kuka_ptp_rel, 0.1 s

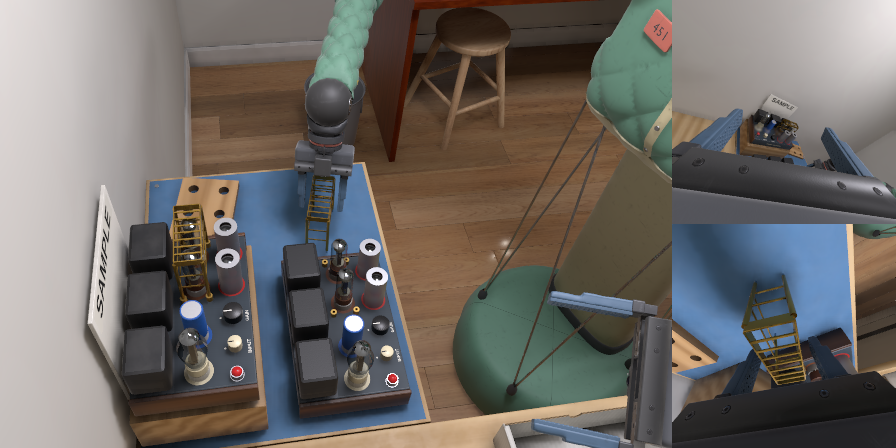R joints 44 56 -61 116 -115 67 -5, 684 -222 97, 21 33 -92, -85 53 0, 66. L joints -33 99 30 122 6 5 -68, 735 369 518, 74 -66 -12, -57 -71 40, 110. Torso joints 782. Base. Camera 1064 509 1061, -31 -54 -78, -89 45 4

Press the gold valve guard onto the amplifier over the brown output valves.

R: PTP_REL {A1 -0.12, A2 0.08, A3 0.13, A4 -0.15, A5 0.47, A6 -0.34, A7 -0.28}
R: GRIP(32.4)
